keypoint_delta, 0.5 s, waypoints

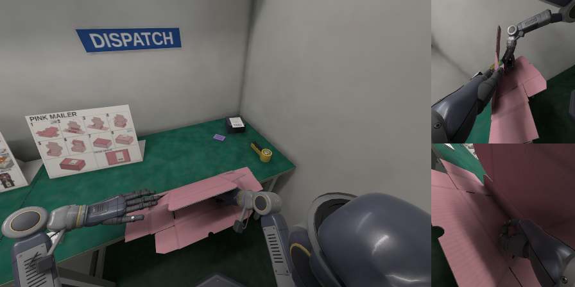R 20 594 304, -21 97 16, -76 -26 60, 0, tips 33 78 94, 29 110 122, 5 40 64, -10 38 59, -22 37 54. L -276 518 206, 34 93 17, -83 38 -42, 28, tips 55 -104 74, 27 -143 97, 4 -150 106, -17 -145 97, -39 -120 89. Base. Camera 1387, 0 65 76, 100 0 0

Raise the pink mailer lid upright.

R497511501511501492510503492t499499501i499481504m500500500r500499501l501500501 L476467560495502498503499501i500500500m500497496r500500500l499497496 B500500500
